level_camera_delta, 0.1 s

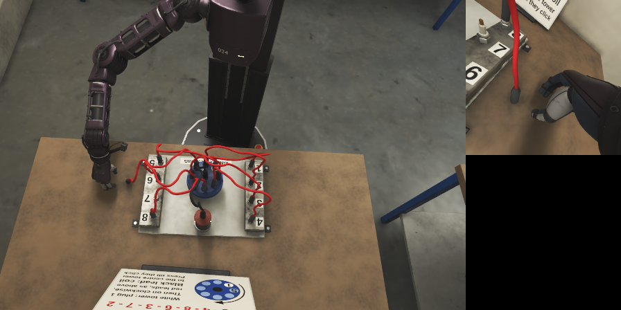R -331 1195 475, 12 98 18, -13 20 -97, 33, tips 13 17 105, 20 62 105, 5 62 105, -8 34 55, -18 33 50. Base. Camera 2069, 7 90 44, 100 -8 0

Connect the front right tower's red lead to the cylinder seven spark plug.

R510505501502500501501t500500500m500500500l500500500
